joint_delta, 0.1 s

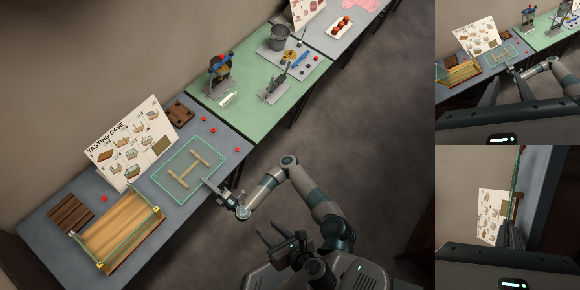R joints 46 53 -74 122 -32 -89 4, 680 -368 33, 92 -39 -1, -1 0 -100, 4. L joints 122 9 -51 117 -84 97 73, 376 -111 454, 50 -50 -71, -71 -71 0, 45. Torso joints 614. Base. Camera 512 184 1437, 10 -48 -87, -95 -31 6

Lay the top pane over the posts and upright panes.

R545497510534544474457496 L501500501500501500500500 B500500500
